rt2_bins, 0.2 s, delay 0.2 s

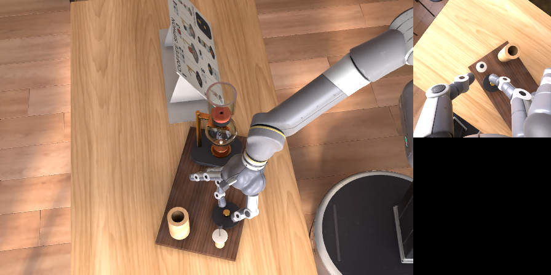R 652 291 206, 30 27 -91, 67 -74 0, 30, tips 0 -28 176, 30 125 157, 0 26 178, -30 122 159. Camera 666 989 1648, 3 -54 -84, -100 -4 -1

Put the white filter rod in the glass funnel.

0 135 135 111 128 128 128 205 128 129 128 128 128 128 128 128 128 128 128 128
